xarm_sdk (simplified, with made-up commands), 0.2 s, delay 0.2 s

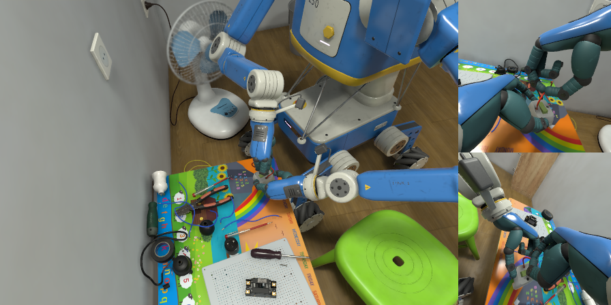R 382 168 308, -6 8 -99, 73 69 1, 0, tips 18 40 107, 19 51 109, 6 45 63. L 387 166 263, 3 -82 -57, -100 -4 0, 26, tips 15 -18 124, 15 -73 125, 6 -45 63. Base. Camera 609 566 950, -20 -60 -77, -90 43 -11
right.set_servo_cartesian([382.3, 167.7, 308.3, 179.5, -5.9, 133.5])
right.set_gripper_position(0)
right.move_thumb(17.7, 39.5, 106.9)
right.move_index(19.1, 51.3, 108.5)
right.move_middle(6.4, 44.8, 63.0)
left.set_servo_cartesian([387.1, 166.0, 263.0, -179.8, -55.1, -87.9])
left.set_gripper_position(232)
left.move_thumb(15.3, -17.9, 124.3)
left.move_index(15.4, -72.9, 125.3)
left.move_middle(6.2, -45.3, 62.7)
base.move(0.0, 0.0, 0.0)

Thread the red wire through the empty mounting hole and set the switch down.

right.set_servo_cartesian([382.6, 168.1, 306.7, 179.4, -5.9, 133.5])
right.move_thumb(18.0, 44.5, 104.2)
right.move_index(19.7, 45.8, 105.1)
right.move_middle(6.4, 44.9, 62.9)
left.set_servo_cartesian([387.1, 166.0, 263.1, -179.8, -55.1, -87.9])
left.set_gripper_position(94)
left.move_thumb(15.3, -29.9, 122.3)
left.move_index(16.5, -61.6, 123.2)
left.move_middle(6.2, -45.4, 62.8)
